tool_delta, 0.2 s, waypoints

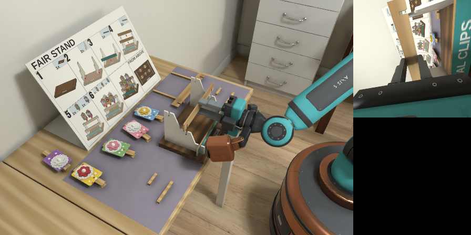R 80 606 686, -89 0 45, 0 100 0, 27. Base. Camera 720, 0 69 73, 100 0 0

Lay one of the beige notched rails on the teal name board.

R500502501500500500473 B500500500
